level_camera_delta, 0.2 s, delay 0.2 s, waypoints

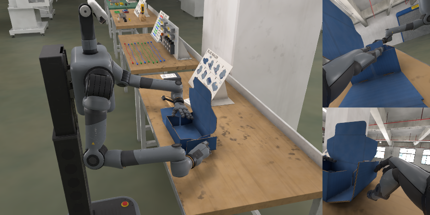R 183 846 1154, 23 64 74, 77 -59 26, 41, tips 17 7 123, 27 85 125, 6 44 75, -13 40 67. L 90 887 1492, -12 79 -61, -39 52 76, 48, tips 72 -87 87, 34 -146 92, 6 -157 97, -22 -147 94. Base. Camera 907, 0 46 89, 100 1 0

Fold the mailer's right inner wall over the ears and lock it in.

R489487544491526495501t500499500i500500500m500500500r500500500 L496513500500500505503t503504502i500500500m500500500r500500498 B500500500
